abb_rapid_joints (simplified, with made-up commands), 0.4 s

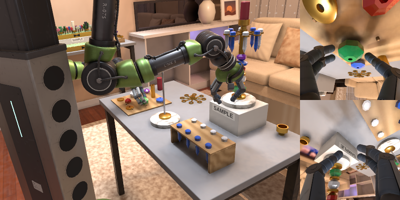R joints 49 -20 126 5 -62 -158, 339 -438 179, 31 14 -94, -42 91 0, 31, tips 0 -24 146, 12 24 147, -12 24 147. L joints -21 -3 84 -22 -40 -112, 512 42 29, 18 -38 -91, 90 44 -1, 63, tips 0 41 139, 12 -39 140, -12 -39 140. Torso joints 678. Base. Camera -498 -659 538, 77 51 -39, 52 -85 -7
T_ROB_R: MoveAbsJ [49.4,-20.5,126.3,5.1,-62.2,-157.7], v10, fine, tool0;
T_ROB_R: g_MoveTo 31.0;
T_ROB_R: Set_thumb [0.0,-24.5,145.7];
T_ROB_R: Set_index [11.5,23.6,146.6];
T_ROB_R: Set_middle [-11.5,23.6,146.6];
T_ROB_L: MoveAbsJ [-20.7,-3.0,84.4,-22.0,-39.8,-112.2], v10, fine, tool0;
T_ROB_L: g_MoveTo 63.0;
T_ROB_L: Set_thumb [0.0,40.7,139.3];
T_ROB_L: Set_index [11.5,-39.3,140.5];
T_ROB_L: Set_middle [-11.5,-39.4,140.0];
Set_torso [678.1];
Set_base [0.0,0.0,0.0];

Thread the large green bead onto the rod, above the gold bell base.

T_ROB_R: MoveAbsJ [49.4,-20.5,126.3,5.1,-62.1,-157.8], v10, fine, tool0;
T_ROB_R: g_MoveTo 31.4;
T_ROB_R: Set_thumb [0.0,-24.8,145.8];
T_ROB_R: Set_index [11.5,23.9,146.5];
T_ROB_R: Set_middle [-11.5,23.9,146.5];
T_ROB_L: MoveAbsJ [-20.7,-2.5,81.7,-23.2,-37.7,-110.8], v40, fine, tool0;
T_ROB_L: g_MoveTo 62.7;
T_ROB_L: Set_thumb [0.0,40.8,139.2];
T_ROB_L: Set_index [11.5,-39.4,140.1];
T_ROB_L: Set_middle [-11.5,-39.3,140.1];
Set_base [0.3,0.0,0.0];
